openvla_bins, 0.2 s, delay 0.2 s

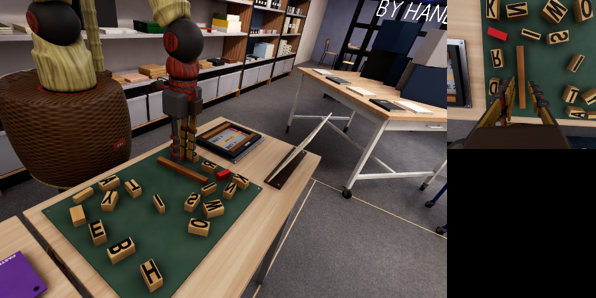R -113 11 607, -11 84 53, -48 42 -77, 29. Base. Camera 411, 12 -84 -53

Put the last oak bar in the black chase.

127 139 135 127 128 129 55 128 128 128
